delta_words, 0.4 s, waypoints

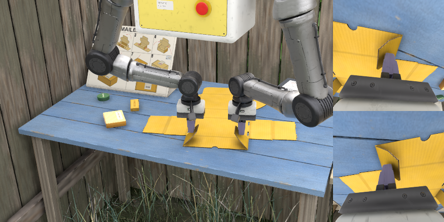R 230 817 1503, 0 100 0, -98 0 18, 0. L 52 818 1536, 0 100 0, -98 0 19, 0. Base. Camera 871, -2 44 90, 100 5 0

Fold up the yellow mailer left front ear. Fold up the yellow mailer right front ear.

R left 21 down 21 away 4 tipaway 0 L right 21 down 21 near 3 tipaway 0 open 1 B500500500
